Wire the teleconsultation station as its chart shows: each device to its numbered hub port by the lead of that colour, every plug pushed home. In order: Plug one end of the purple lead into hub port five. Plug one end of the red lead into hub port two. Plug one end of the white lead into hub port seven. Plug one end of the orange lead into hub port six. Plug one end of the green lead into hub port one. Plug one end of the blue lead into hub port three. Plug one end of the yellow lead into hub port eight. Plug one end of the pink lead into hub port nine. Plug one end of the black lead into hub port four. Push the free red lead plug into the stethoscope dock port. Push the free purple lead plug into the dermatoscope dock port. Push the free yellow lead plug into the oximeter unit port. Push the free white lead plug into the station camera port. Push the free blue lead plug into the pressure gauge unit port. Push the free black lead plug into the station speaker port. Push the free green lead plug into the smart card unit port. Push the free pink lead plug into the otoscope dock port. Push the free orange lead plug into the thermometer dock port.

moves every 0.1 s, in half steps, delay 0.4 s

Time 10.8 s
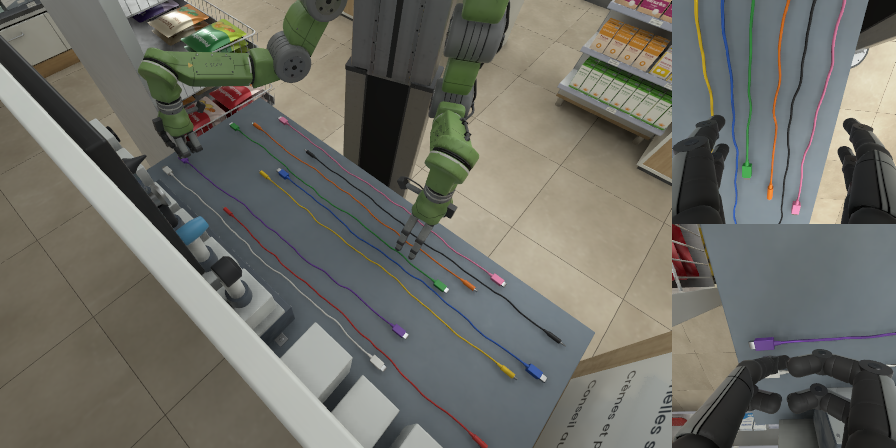C558 R396693426488598487572500431000t500500647i518511608m482511608r482489608e475642462 L557688360500600500563500578126t518574647i518426647m482426647r482574647e576650430

R496536485
R499532496
R501524502
R504516505
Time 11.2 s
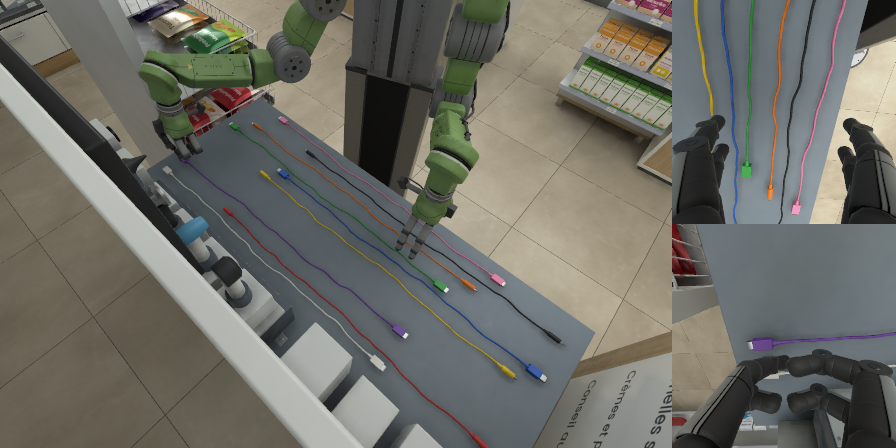C558 R396695424488598487572500431000t500500647i518511608m482511608r482489608e474642462 L557688360500600500563500578126t518574647i518426647m482426647r482574647e576650430

R514508514
R525506524
R529504533t501498501
R529502533t501497501
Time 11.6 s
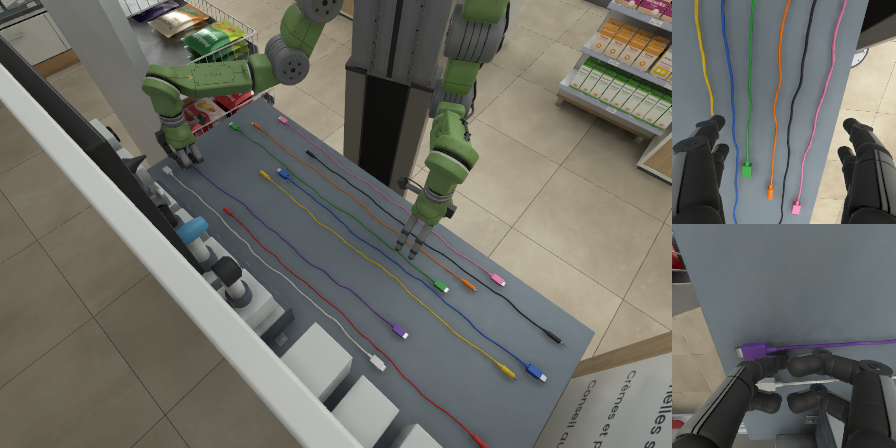C558 R395701423488598487572500431000t500501647i518511608m482511608r482489608e474643461 L557688360500600500563500578126t518574647i518426647m482426647r482574647e576650430

R521490522
R509476511t501497502
R500456503t500499501
R500446500
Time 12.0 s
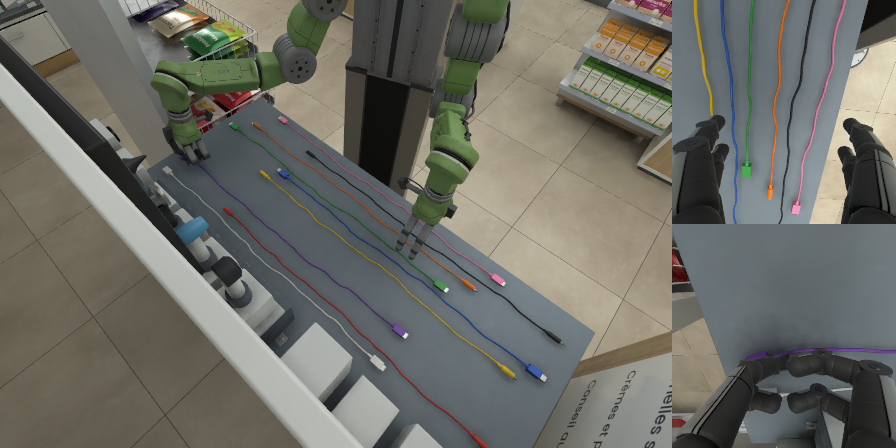C558 R399701428488598487572500431000t500502646i518511608m482511608r482489608e478644463 L557688360500600500563500578126t518574647i518426647m482426647r482574647e576650430

R501462502t500501499
R501482502
hold
R501498502
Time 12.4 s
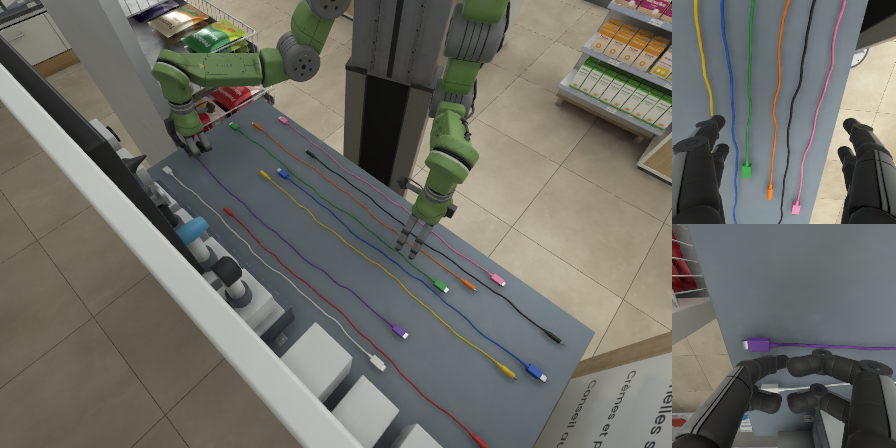C558 R401695429488598487572500431000t500499648i518511608m482511608r482489608e481643464 L557688360500600500563500578126t518574647i518426647m482426647r482574647e576650430

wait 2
R520484474
R540472444
R556478423
R563492412
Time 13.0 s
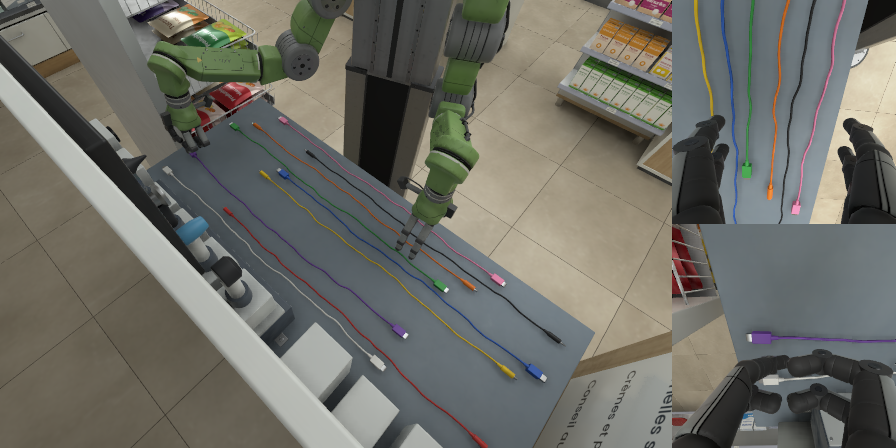C558 R401692429488598487572500431000t501500647i518511608m482511608r482489608e480642464 L557688360500600500563500578126t518574647i518426647m482426647r482574647e576650430

R566498407
R565500406
R565500406
R566500407
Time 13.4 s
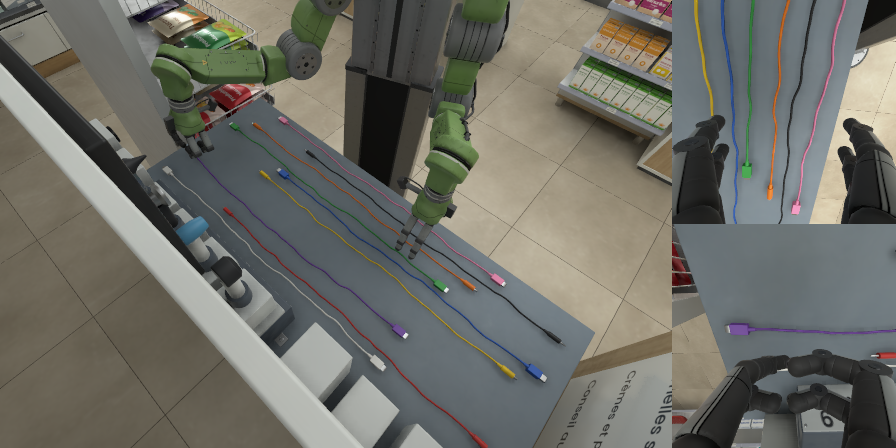C558 R408688419488598488572500431000t501500647i518511608m482511608r482489608e481642464 L557688360500600500563500578126t518574647i518426647m482426647r482574647e576650430

R565502406
R561508411
R550518428
R538524448
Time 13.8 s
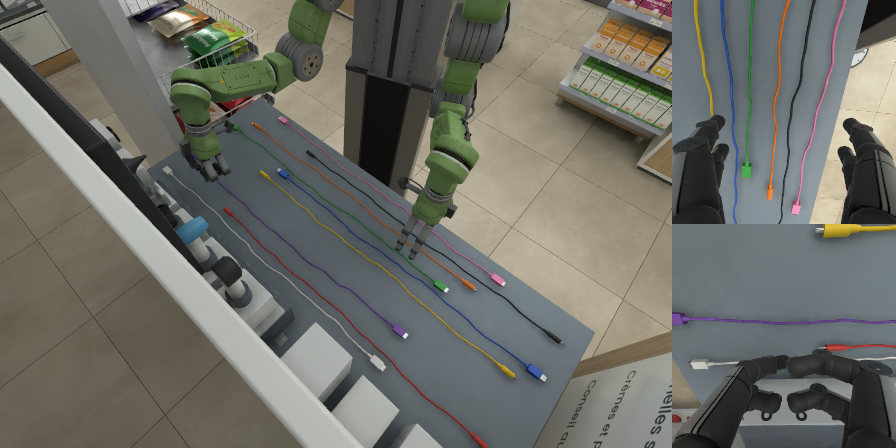C558 R422688399487599488572501431000t501500647i518511608m482511608r482489608e481642462 L557688360500600500563500578126t518574647i518426647m482426647r482574647e576650430

R521518472
hold
R500500503
hold
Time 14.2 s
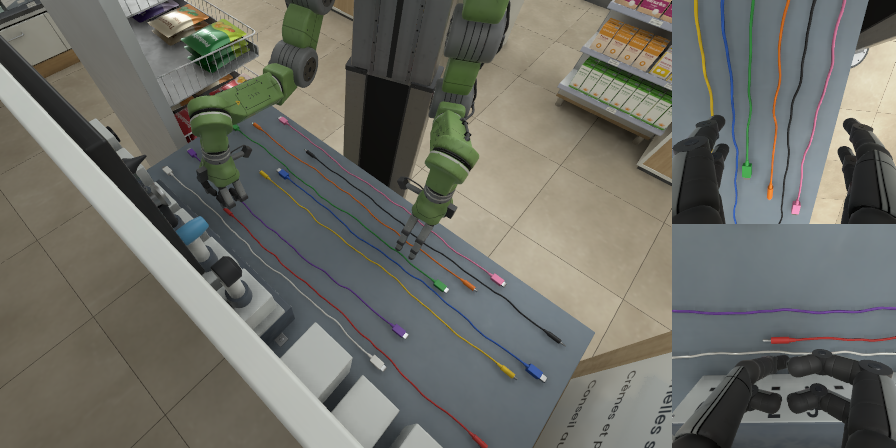C558 R434690381487598488572501431000t501500647i518511608m482511608r482489608e478642455 L557688360500600500563500578126t518574647i518426647m482426647r482574647e576650431

hold
hold
R495516494
R490532490
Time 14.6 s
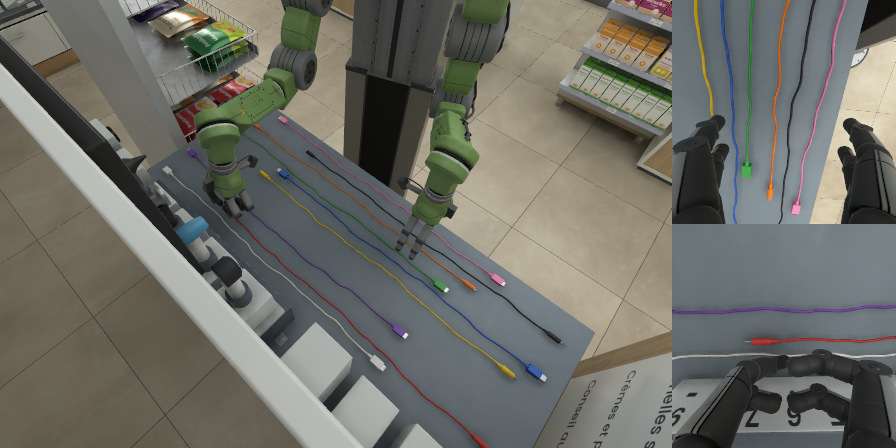C558 R437692377488598488572500431000t501500647i518511608m482511608r482489608e478643454 L557688360500600500563500578126t518574647i518426647m482426647r482574647e576650431

R491536495
R497532500
R500526503
R504516505
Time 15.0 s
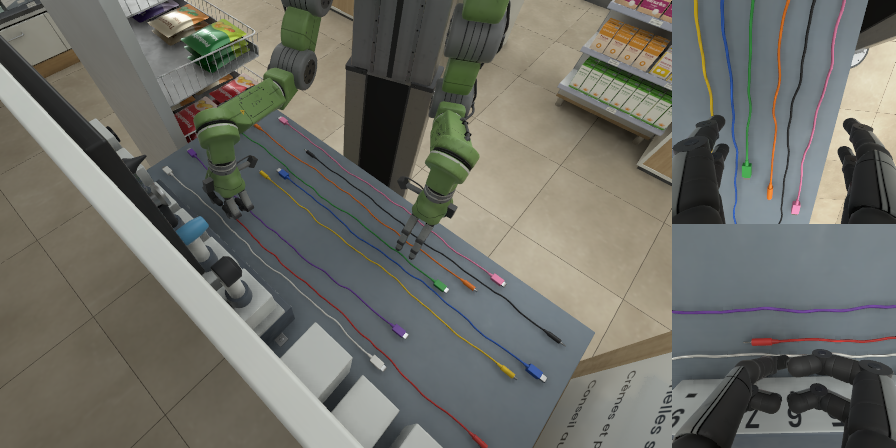C558 R436694377488598487572500431000t501500647i518511608m482511608r482489608e478643453 L557688360500600500563500578126t518574647i518426647m482426647r482574647e576650431

R513506513
R523504525
R528504531t500499501
R528500531
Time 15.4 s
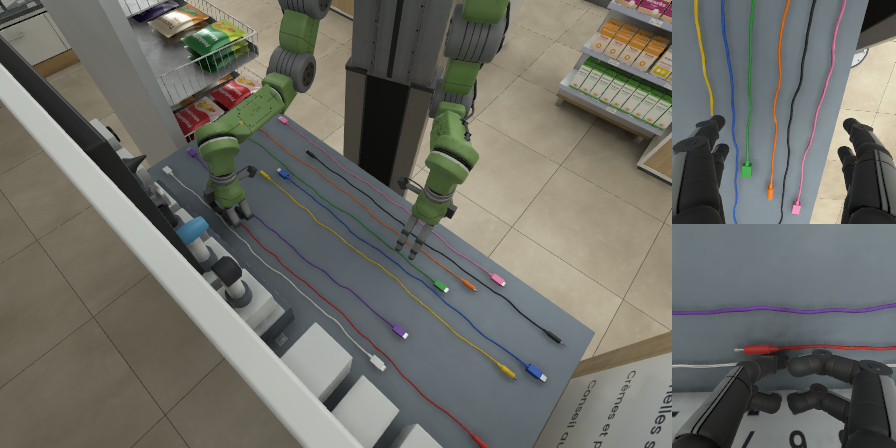C558 R435701376488599488572500431000t501500647i518511608m482511608r482489608e478644453 L557688360500600500563500578126t518574647i518426647m482426647r482574647e576650431

R521490522t500498502
R509474511
R503456503
R500448500t500501499
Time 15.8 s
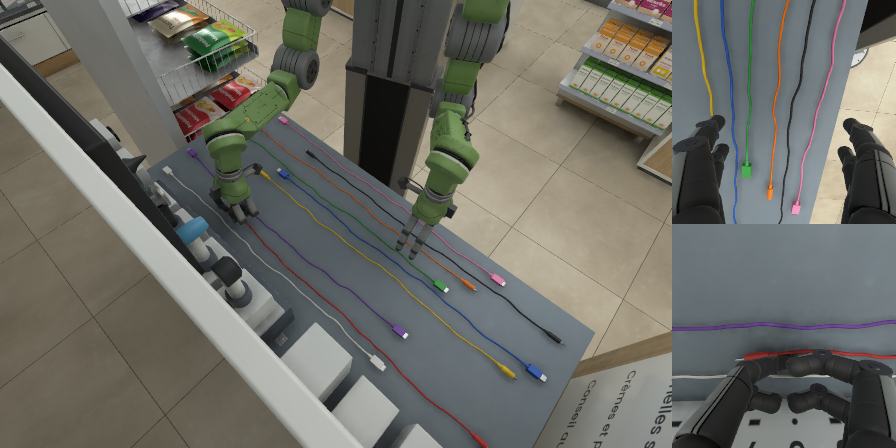C558 R438701380488598487572500431000t500501646i518511608m482511608r482489608e480645457 L557688360500600500563500578126t518574647i518426647m482426647r482574647e576650431

R501462502
R500482503
hold
R501498502
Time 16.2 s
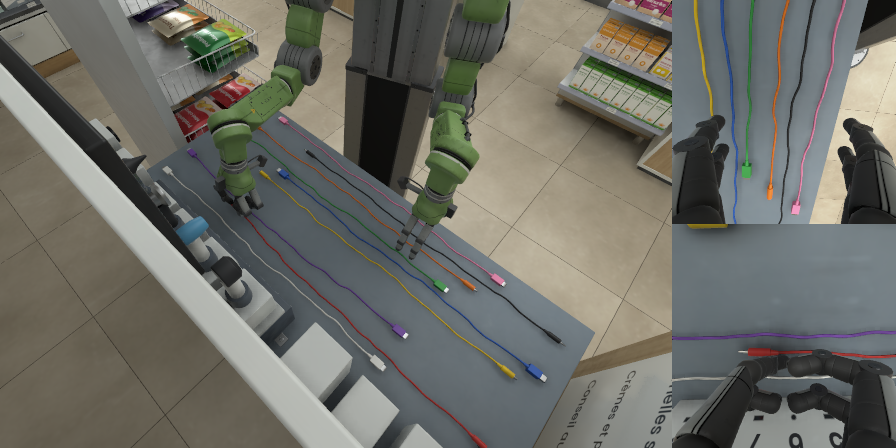C558 R441696382488598487573500431000t500499648i518511608m482511608r482489608e481644460 L557688360500600500563500578126t518574647i518426647m482426647r482574647e576650430

hold
hold
R473486517498500501500
R442474537497500503500
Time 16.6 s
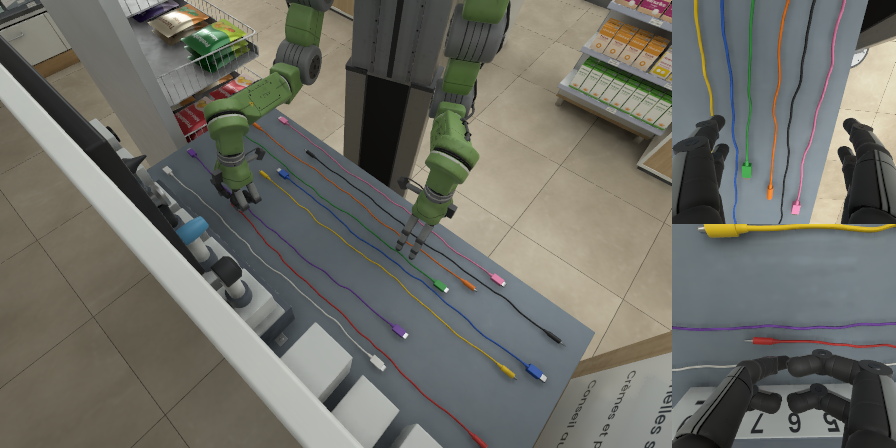C558 R441691382488598487573500431000t500500646i518511608m482511608r482489608e481643459 L557688360500600500563500578126t518574647i518426647m482426647r482574647e576650431

R420478550495500504500
R409492556497500505500
R406498562497500505500
R406500562497500505500
R406500562497500505500
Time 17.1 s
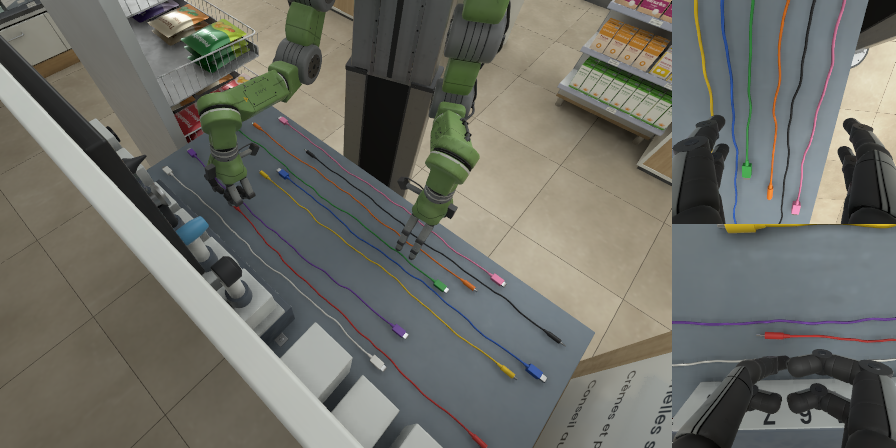C558 R435689386487598486572500431000t500500646i518511608m482511608r482489608e481643460 L557688360500600500563500578126t518574647i518426647m482426647r482574647e576650431

R406500562495500507500
R407504563495500507500
R412510559498500507500
R425518544498502507500
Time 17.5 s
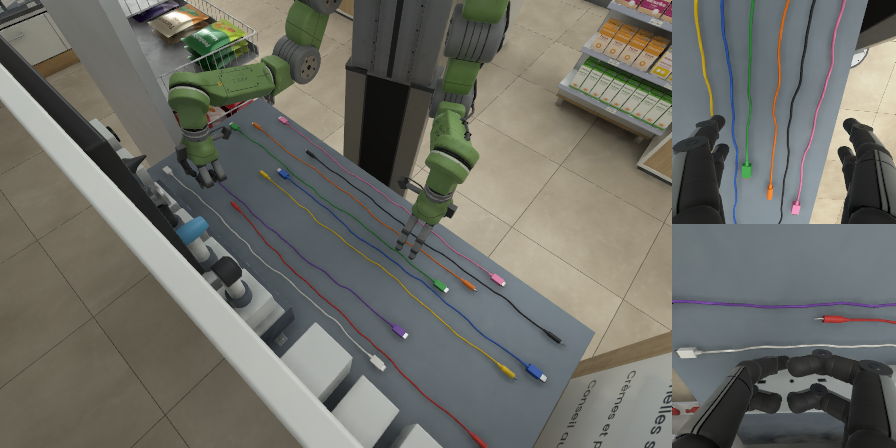C558 R415688397485597483573499431000t500500646i518511608m482511608r482489608e479643461 L557688360500600500563500578126t518574647i518426647m482426647r482574647e576650430

R443524526
R470516511
hold
hold
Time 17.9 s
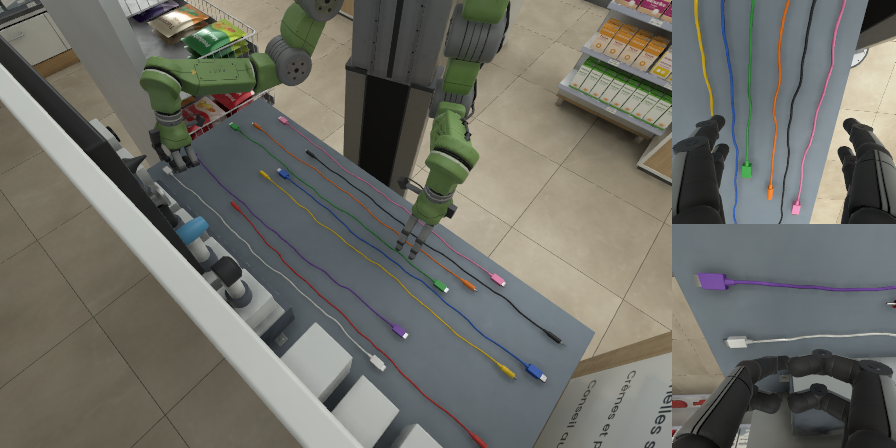C558 R396689410482596479573499432000t500500646i518511608m482511608r482489608e473643460 L557688360500600500563500578126t518574647i518426647m482426647r482574647e576650431

R503498500498500501500
hold
hold
hold
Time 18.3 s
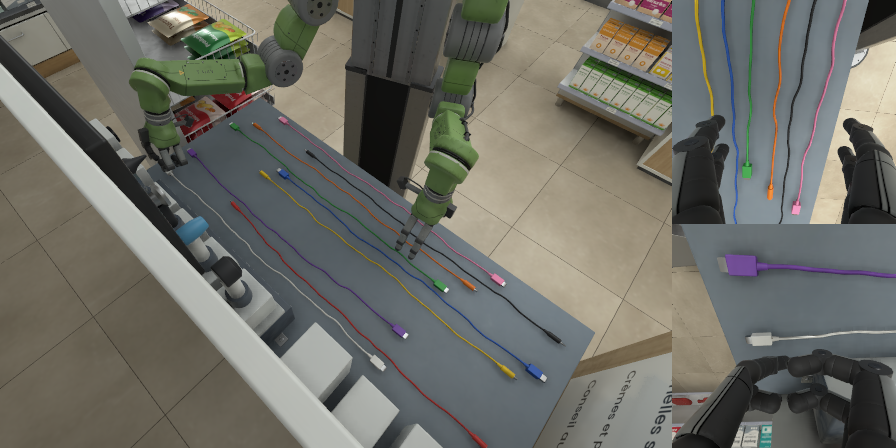C558 R387693413480596479573500431000t500500646i518511608m482511608r482489608e469643459 L557688360500600500563500578126t518574647i518426647m482426647r482574647e576650430

R496514495
R491530489
R495536491
R500534497
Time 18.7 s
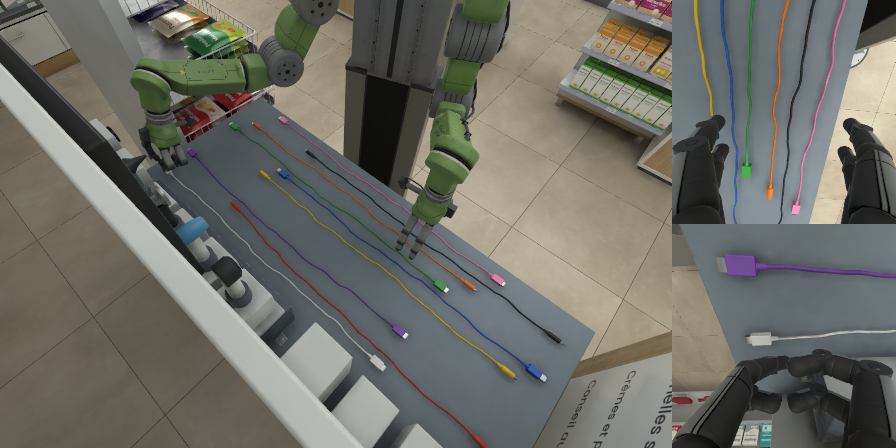C558 R388693413480595478573500431000t500500646i518511608m482511608r482489608e470643459 L557688360500600500563500578126t518574647i518426647m482426647r482574647e576650431

R503526503
R505514506
R517506517
R527502527
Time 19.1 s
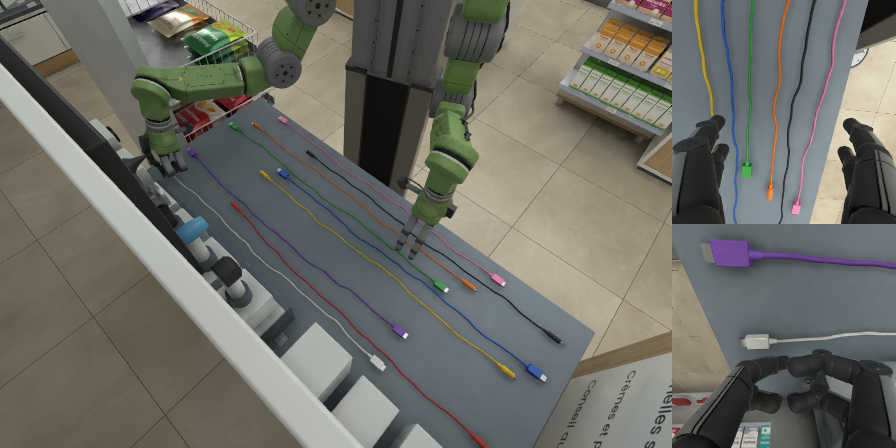C558 R386698411480596478573500431000t500500646i518511608m482511608r482489608e468643458 L557688360500600500563500578126t518574647i518426647m482426647r482574647e576650430

R523490522
R512474511t501498501
R500454503
R498448501
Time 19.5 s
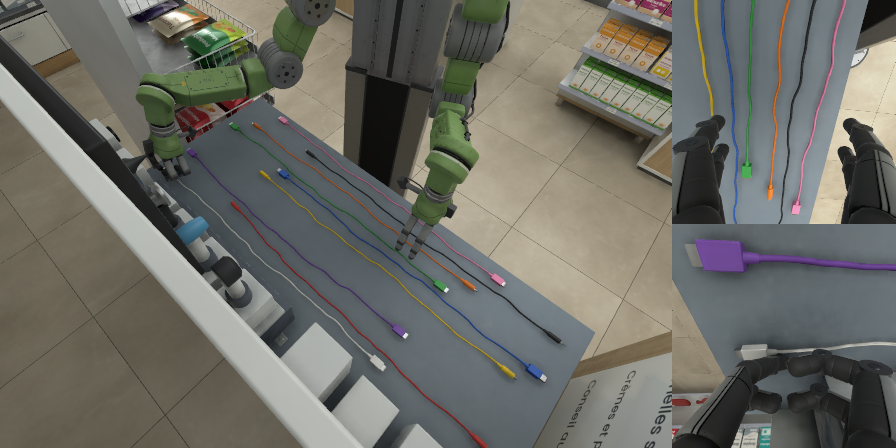C558 R387701413480595478573500431000t500501646i518511608m482511608r482489608e470644459 L557688360500600500563500578126t518574647i518426647m482426647r482574647e576650431

R501462502
R503482500t500501500
hold
hold
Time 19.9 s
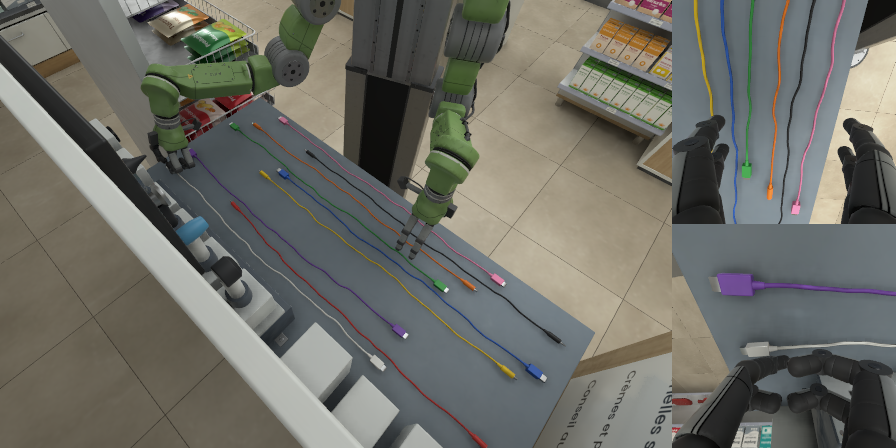C558 R390697415480595478573500431000t500500647i518511608m482511608r482489608e473644460 L557688360500600500563500578126t518574647i518426647m482426647r482574647e576650430

hold
Rt500496501i500501504m500501504r500499504
Rt505480506i500510521m500510521r500491521
Rt511454507i500533537m500534537r500467537
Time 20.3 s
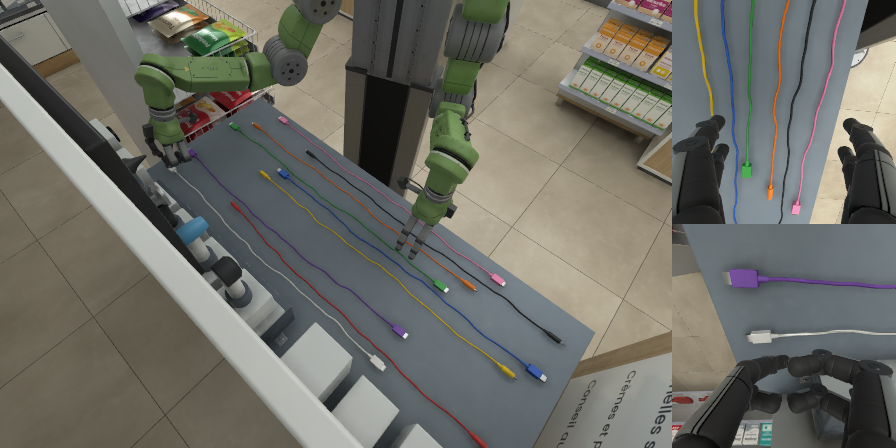C558 R390691415480595478573500431000t501500647i518511608m482511608r482489608e472643460 L557688360500600500563500578126t518574647i518426647m482426647r482574647e576650431

Rt515439500i500549533m500550533r500450533
Ri500551516m500551515r500449515
Ri500532502
Rt503487495i500515498m500514498r500486498
Rm500505499r500495499
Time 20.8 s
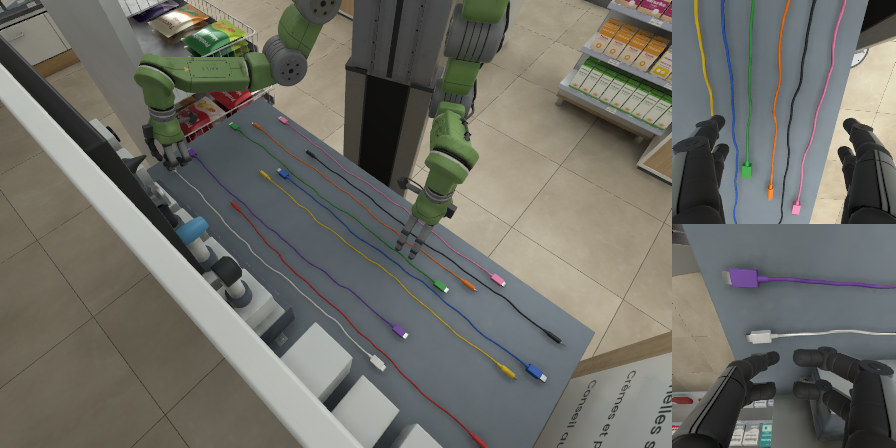C558 R390692415480595478573500431028t506478653i518522631m482522631r482478632e472643460 L557688360500600500563500578126t518574647i518426647m482426647r482574647e576650430

hold
R504496505502506499500t501505500i500495500m500494500r500506500
R506492508503516497500t501512500i500489500m500488500r500512500
R508490509503526497500t500512500i500489500m500488500r500511500
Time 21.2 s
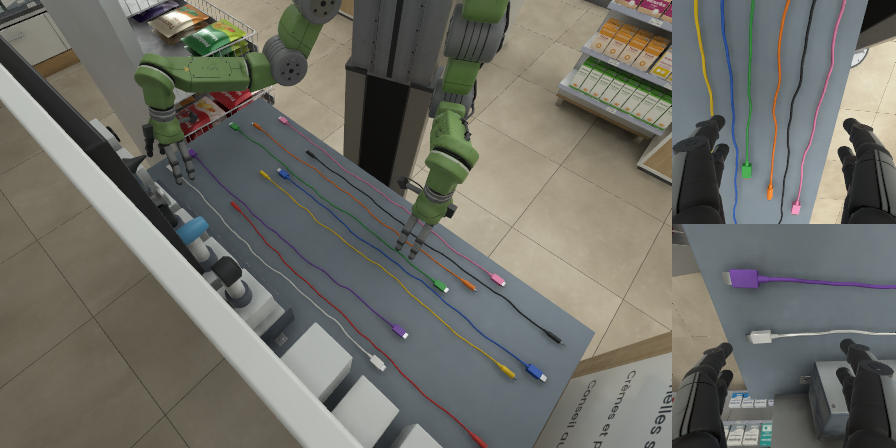C558 R390692415480595478573500431125t517432649i518572647m482572647r482428647e472643460 L557688360500600500563500578126t518574647i518426647m482426647r482574647e576650431

R508488509505534496500t500509499i500490499m500489499r500510499
R508486509503536495500t500505500i500490500m500489500r500511500
R508484509503536495500t500504500i500489500m500488500r500511500
R509488511503534495500t500505500i500488500m500488500r500512500
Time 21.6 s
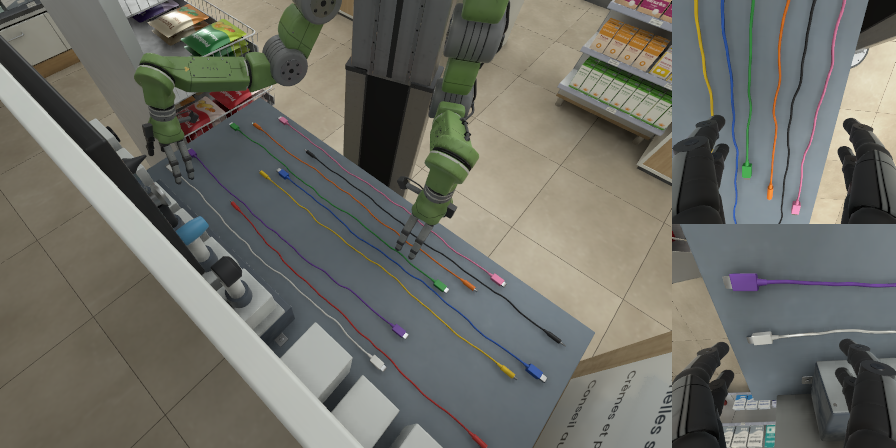C558 R390691416480596480569500427118t518433647i518568647m482567647r482433647e472643460 L557688360500600500563500578126t518574647i518426647m482426647r482574647e576650431

R510492512502534493500t500506500i500489499m500488496r500511497
R510496515502536493500t500508500i500489494m500488491r500511493
R510498515502536493500t500508500i500488488m500487485r500513486
R510500515502536493500t500509497i500488486m500489488r500512487
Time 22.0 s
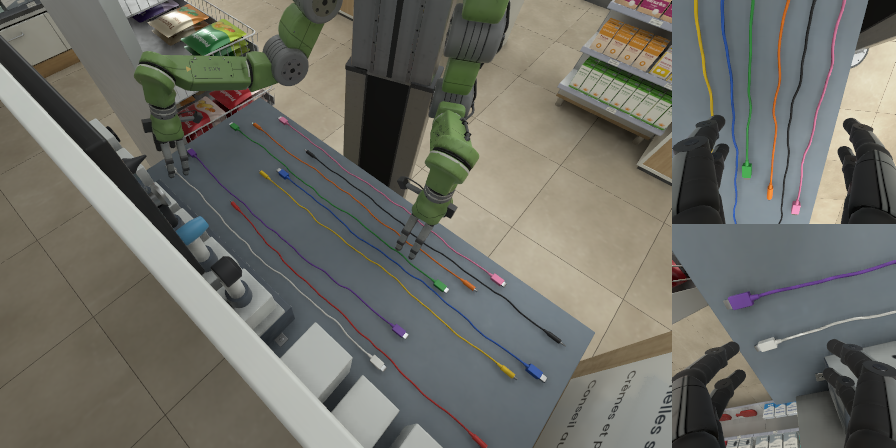C558 R392688418479597488548500412095t518443647i518554647m482553647r482447647e472643460 L557688360500600500563500578126t518574647i518426647m482426647r482574647e576650430

R510502515502536493500t500509493i500489490m500490493r500511491
R511504514502534493500t500509490i500490495m500490498r500510497
R510506512501534494500t500512487i500491498m500494499r500506499
R509508514499536493500t500511491m500496500r500505500
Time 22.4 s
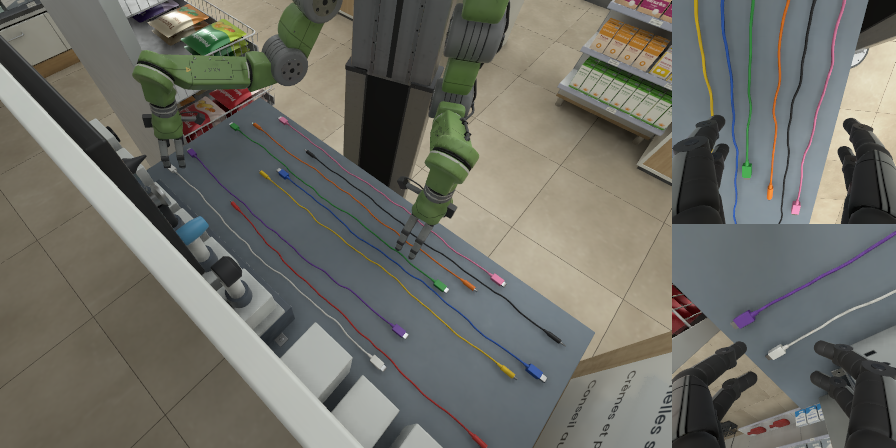C558 R394688421481598495524500403070t518452647i518538641m482535638r482463639e472642459 L557688360500600500563500578126t518574647i518426647m482426647r482574647e576650431

R509508514499536493500t500508495
R509508514499536493500t500506499
R509508514498534494500t500505500
R510508512498534494500t500504500
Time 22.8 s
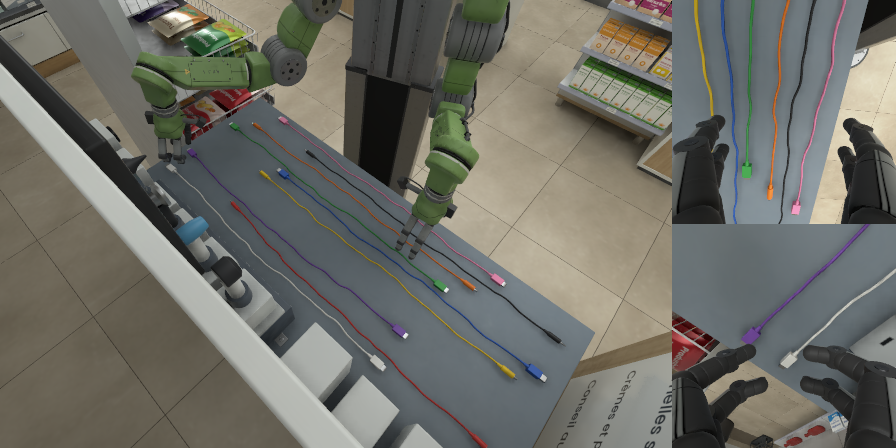C558 R396689424485599500498500400044t518466636i518525631m482524631r482475631e472642459 L557688360500600500563500578126t518574647i518426647m482426647r482574647e576650431

R510508512498536494500
R509508514498536494500
R510508515498536494500
R510508515498534494500
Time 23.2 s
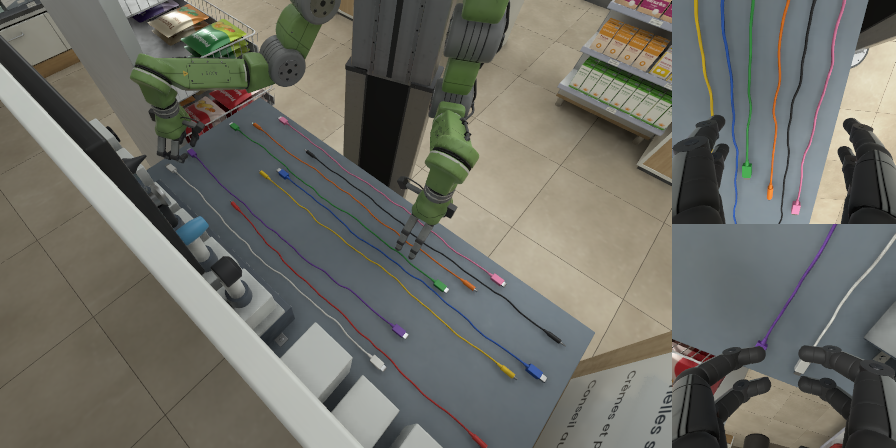C558 R397691426491600503472500404031t518476631i518522630m482522631r482478631e471643459 L557688360500600500563500578126t518574647i518426647m482426647r482574647e576650431

R509508514496534495500
R507506512496532495500
R507504512496526495500
R506502508497516497500
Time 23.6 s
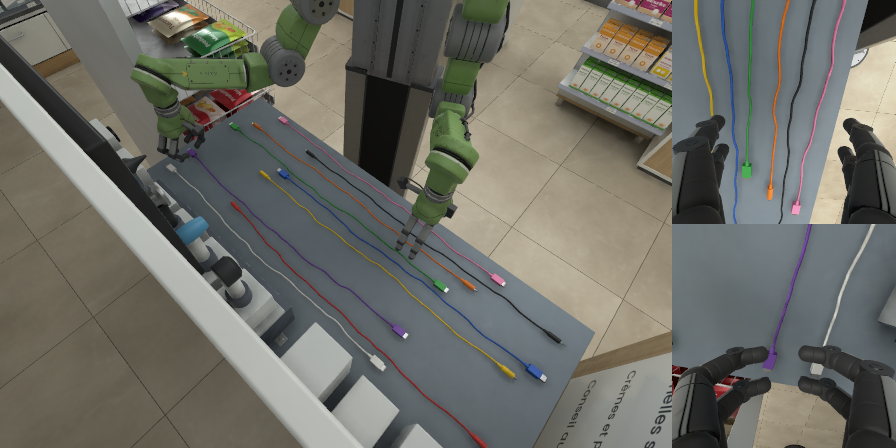C558 R399693429496600503448500415029t518478631i518522630m482522631r482478631e471643459 L557688360500600500563500578126t518574647i518426647m482426647r482574647e576650431

hold
R503500500500502500500
hold
R501498502
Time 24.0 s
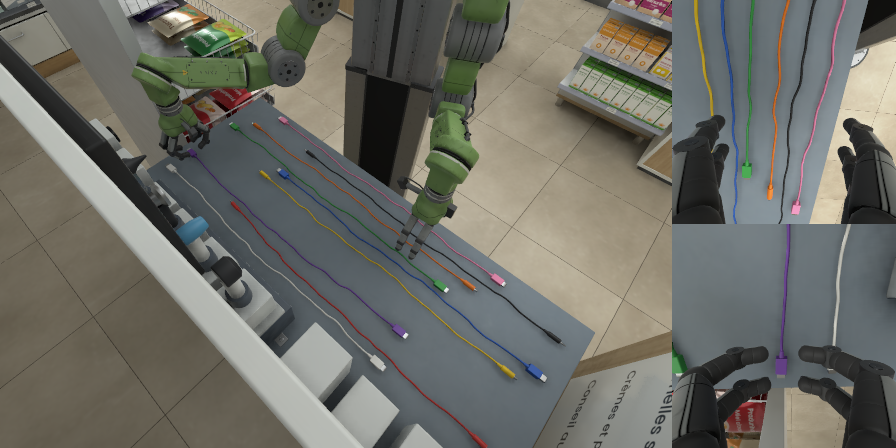C558 R401694431500600501430500429029t518478631i518522630m482522631r482478631e471644460 L557688360500600500563500578126t518574647i518426647m482426647r482574647e576650431

hold
hold
hold
R503514503498500501500
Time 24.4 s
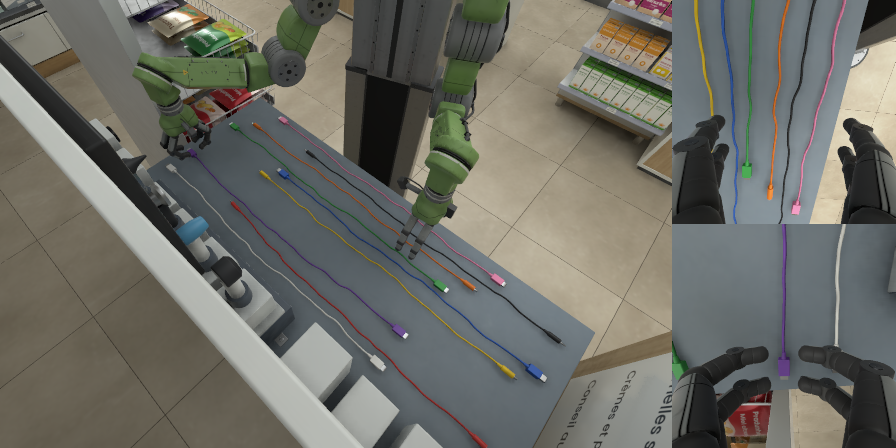C558 R401695432501600500427501431029t518478631i518522630m482522631r482478631e471644460 L557688360500600500563500578126t518574647i518426647m482426647r482574647e576650430

R504530502
R503540503
R501542502t500502500i500497500m500497500r500503500
R501538502t500504500i500495500m500495500r500505500
R501530502t500504500i500495500m500495500r500505500
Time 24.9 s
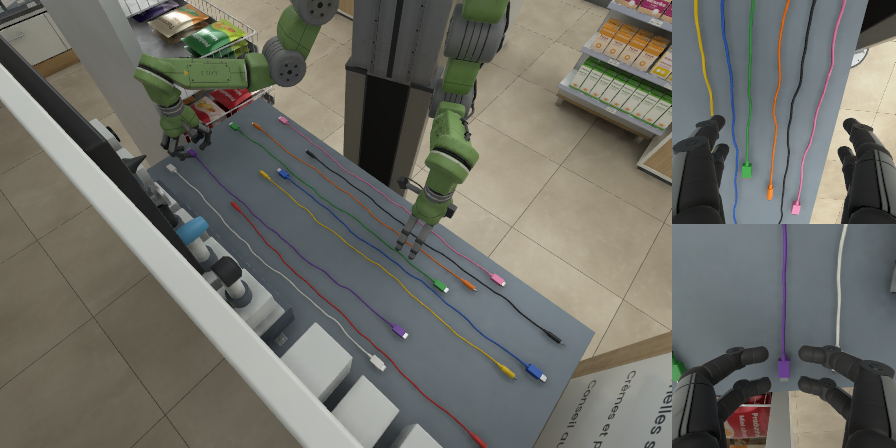C558 R401697432500600500427500431029t518478631i518522630m482522631r482478631e471644460 L557688360500600500563500578126t518574647i518426647m482426647r482574647e576650430

R501516502498502501500t500504500i500495500m500495500r500505500
Rt500503500i500495500m500495500r500505500
Ri500495500m500495500r500505500
Rt500503500i500495500m500500501r500500501
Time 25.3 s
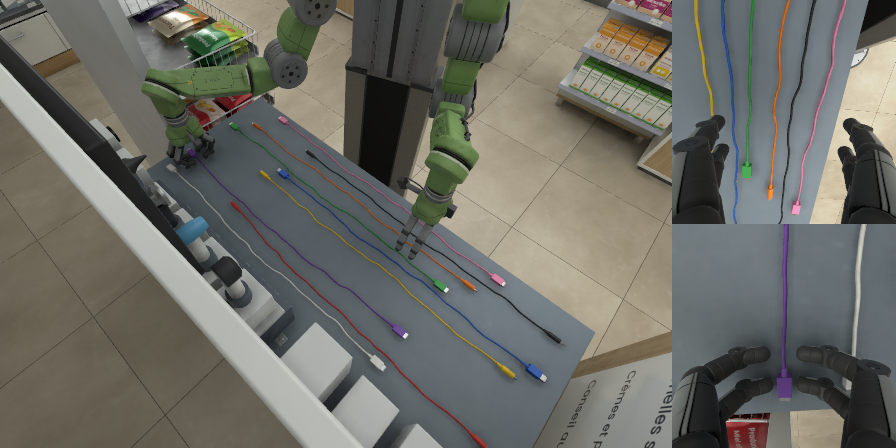C558 R401705432500600500427500431023t518480631i518519630m482519631r482481631e472646461 L557688360500600500563500578126t518574647i518426647m482426647r482574647e576650430

Rt500504500i500495500m500501500r500499500
Rt500504500i500495500
Rt500504500i500495500
Rt500503501i500496501
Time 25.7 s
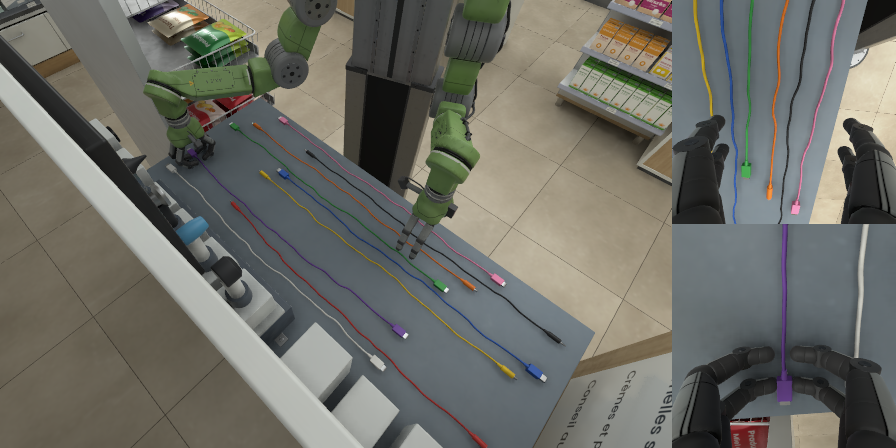C558 R401706432500600499427499432013t518484630i518513630m482515631r482485630e472646461 L557688360500600500563500578126t518574647i518426647m482426647r482574647e576650430

Rt500503501i500496501
Rt500503501i500496501
Rt500504500i500495500
Ri500495500
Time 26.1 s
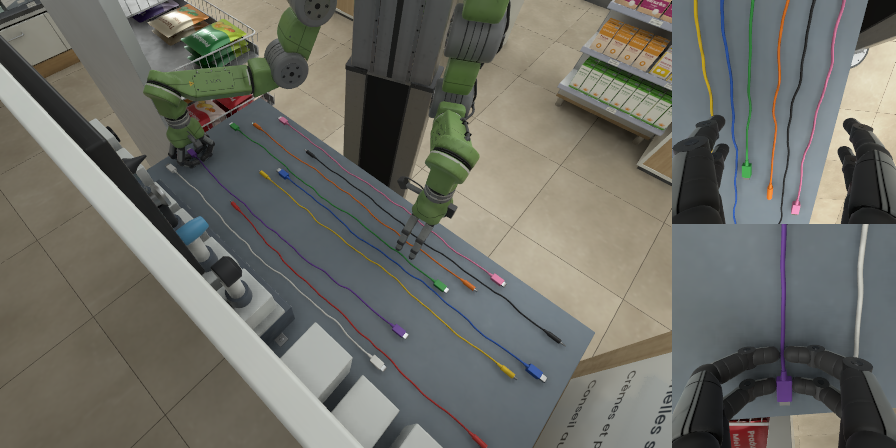C558 R401706432500600499427499432002t518489630i518507630m482515630r482484630e473646461 L557688360500600500563500578126t518574647i518426647m482426647r482574647e576650430

Rt500500499i500498499m500499500r500501500
Rt500508494i500486491m500487493r500513493
R504502502t500515489i500477482m500477485r500523485
R504492502t500519485i500472475m500472479r500528479
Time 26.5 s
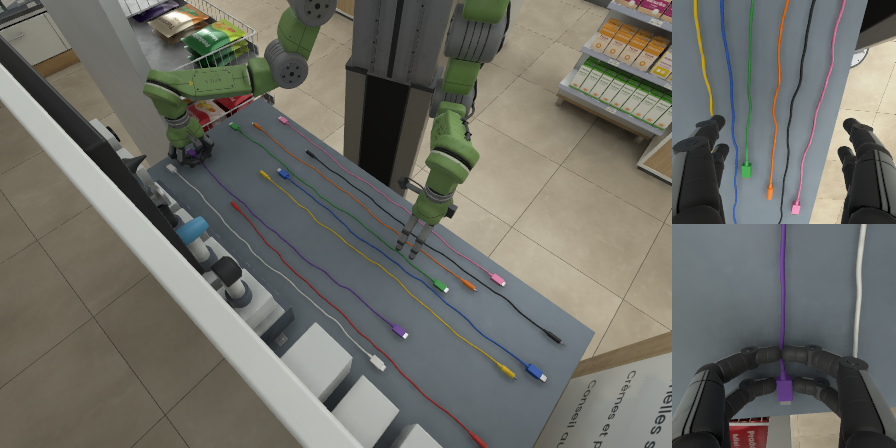C558 R401706432500600499427499432000t518491631i518506631m482516630r482484630e472646461 L557688360500600500563500578126t518574647i518426647m482426647r482574647e576650430

R503480503i500472476m500473480r500527480
R500462503
R507452496501494502500
R520448481500482500500r500528480
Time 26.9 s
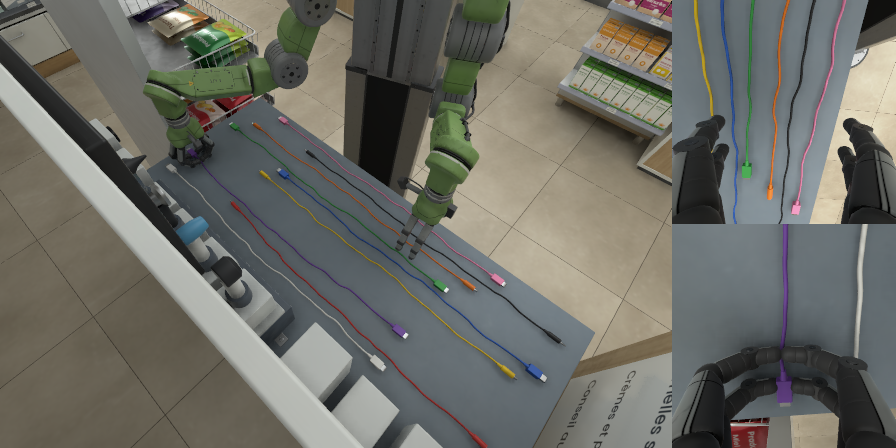C558 R401706432500600499427500432000t518491630i518505630m482514629r482486629e472646461 L557688360500600500563500578126t518574647i518426647m482426647r482574647e576650430

R532448463500470500500t500519485
R539446453500464500500e509484495
R543454449500462500500e509480495 Le501496502
R547472444499462498500
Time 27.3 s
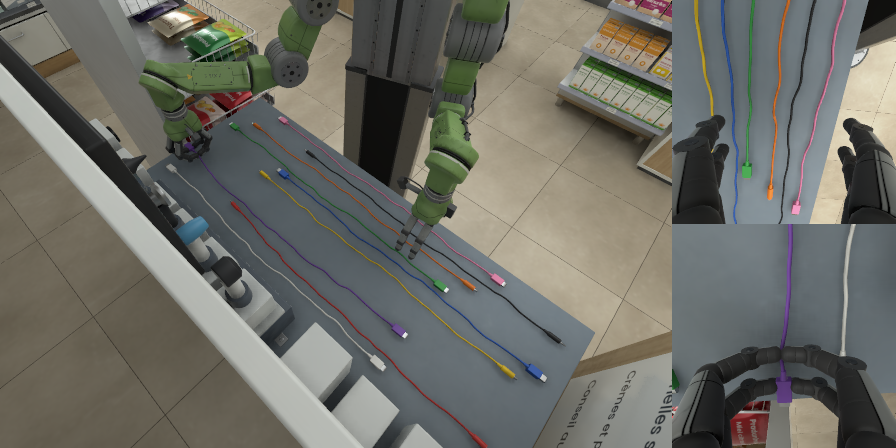C558 R402698431499600500429499430000t518491630i518505630m482514629r482486629e473645461 L557688360500600500563500578126t518574647i518426647m482426647r482574647e576650431

R551490440499462498500
R553496438500462500500
R553500438499462498500
R553500438499462498500
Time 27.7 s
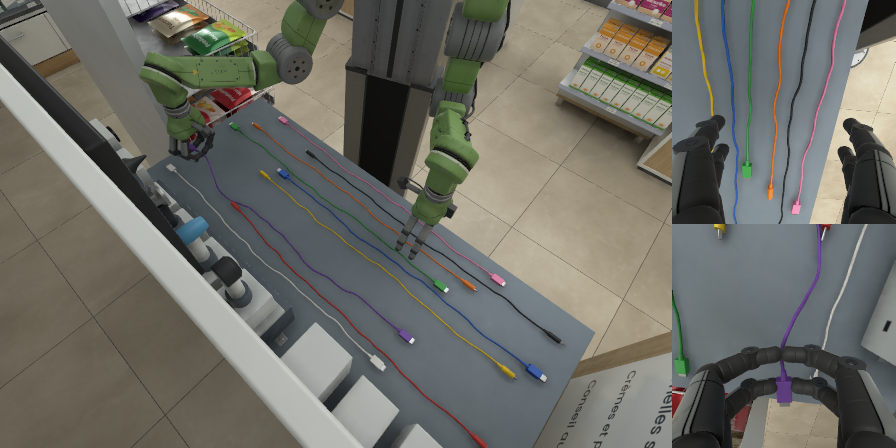C558 R410688421499600499450499413000t518491630i518505630m482514629r482486629e475642460 L557688360500600500563500578126t518574647i518426647m482426647r482574647e576650431

R553500438499462498500
R553498438497462500500
R553498436497462500500
R552498437497462500500
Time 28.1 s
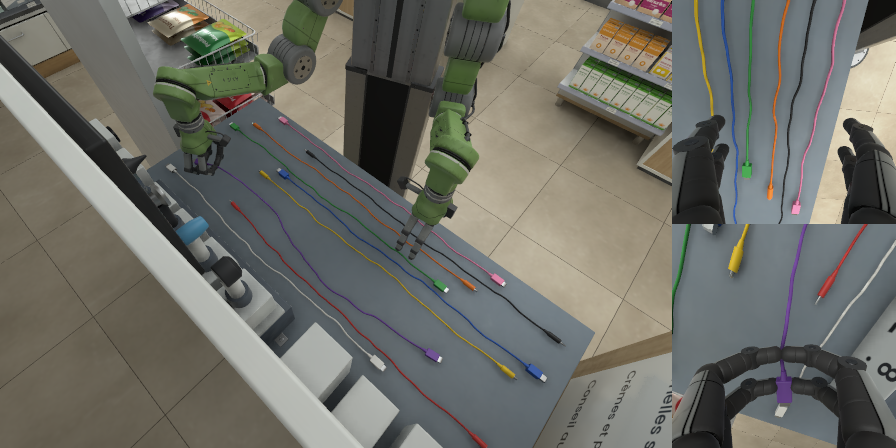C558 R421688407499600499476499403000t518491630i518505630m482514629r482486629e477641459 L557688360500600500563500578126t518574647i518426647m482426647r482574647e576650431

R553498438499464498500
R553498438499462498500
R552500437499462498500
R550504438497462500500
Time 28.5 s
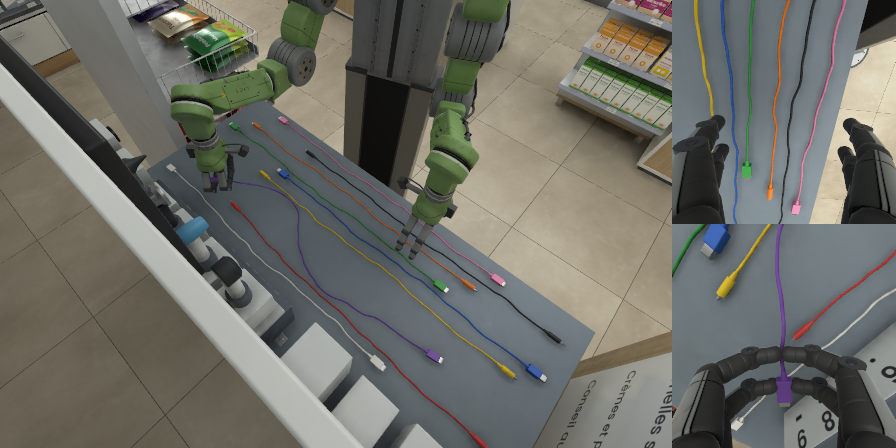C558 R432688393499600499504499400000t518491630i518505630m482514629r482486629e477641456 L557688360500600500563500578126t518574647i518426647m482426647r482574647e576650431

R547510441496462498500
R538524448499462498500
R523534455499464498500
R499536464497464500500
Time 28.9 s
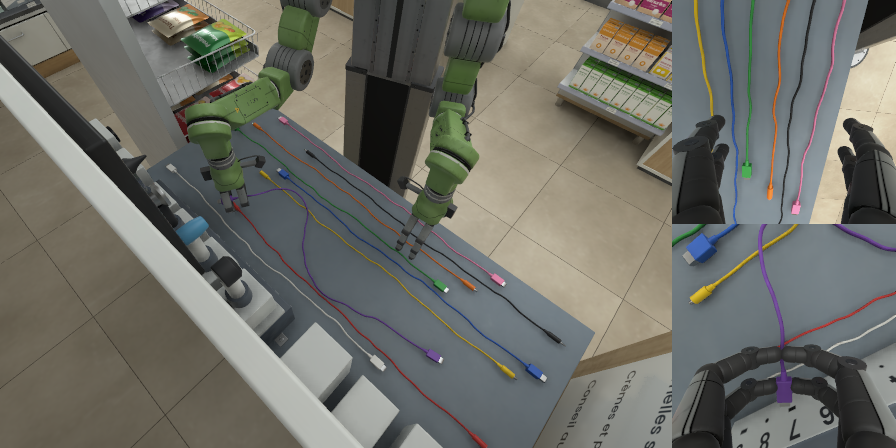C558 R444688380500600499531499405000t519491630i518505630m482514629r482486629e476640450 L557688360500600500563500578126t518574647i518426647m482426647r482574647e576650431

R481532474497464500500
R478526482497470500500
R483518488497478500500
R491510495
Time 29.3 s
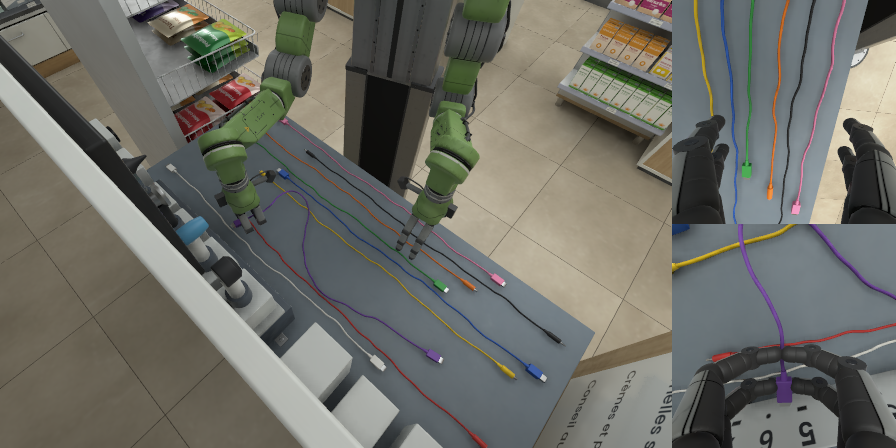C558 R450694369501600499556498417000t519491630i518505630m482514629r482486629e476640442 L557688360500600500563500578126t518574647i518426647m482426647r482574647e576650431

hold
R500498503500500500500
hold
R501498502
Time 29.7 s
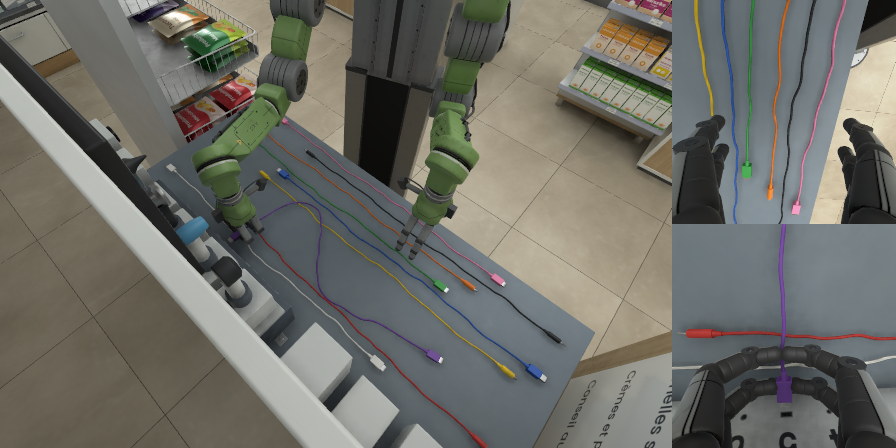C558 R447699365502600499571498430000t519491630i518505630m482514629r482486629e474639438 L557688360500600500563500578126t518574647i518426647m482426647r482574647e576650431

hold
hold
hold
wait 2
R493500495501498502500
